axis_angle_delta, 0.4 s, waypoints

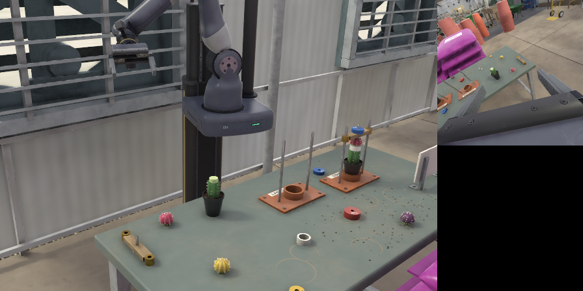R 231 -362 324, 91 -6 -41, -8 -100 -3, 109. Camera 1603 -618 646, -86 34 -38, 36 93 3

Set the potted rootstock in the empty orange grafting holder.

position: 11.8 0.9 -8.5; rotation: -0.03 0.78 0.63 9.8; gripper: 9.0
